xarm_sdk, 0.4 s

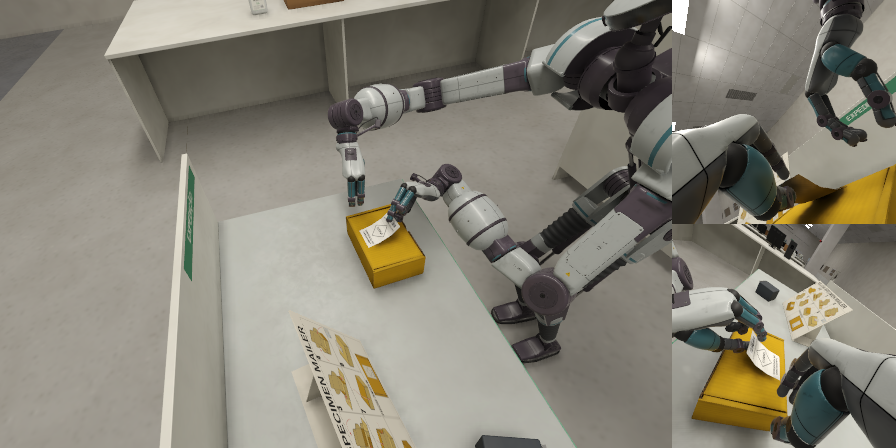R 774 -121 144, 1 6 -100, 16 99 7, 29, tips 21 33 153, 30 83 154, 5 83 154. L 687 -6 132, 71 52 -46, -35 -31 -89, 3, tips 22 -41 153, 24 -75 155, 8 -54 93. Base. Camera 913 740 904, -5 -70 -71, -98 15 -8
right.set_servo_cartesian([773.6, -121.2, 144.5, 176.2, 0.1, 171.0])
right.set_gripper_position(210)
right.move_thumb(20.9, 33.1, 153.2)
right.move_index(30.2, 82.6, 154.4)
right.move_middle(5.4, 83.0, 154.5)
left.set_servo_cartesian([686.6, -5.7, 132.2, -117.6, -2.2, -52.6])
left.set_gripper_position(23)
left.move_thumb(21.5, -40.9, 153.1)
left.move_index(23.8, -75.0, 154.9)
left.move_middle(8.3, -54.1, 92.9)
base.move(0.0, 0.0, 0.0)

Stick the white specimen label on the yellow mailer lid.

right.set_servo_cartesian([773.6, -121.2, 144.4, 176.2, 0.1, 171.0])
right.move_thumb(21.2, 33.8, 153.2)
right.move_index(30.2, 82.7, 154.4)
right.move_middle(5.5, 83.1, 154.4)
left.set_servo_cartesian([683.6, -6.4, 123.0, -117.6, -2.2, -52.6])
left.set_gripper_position(24)
left.move_thumb(21.7, -40.9, 153.1)
left.move_index(23.7, -75.1, 154.9)
left.move_middle(8.3, -54.1, 92.7)
base.move(0.1, -0.1, 0.0)
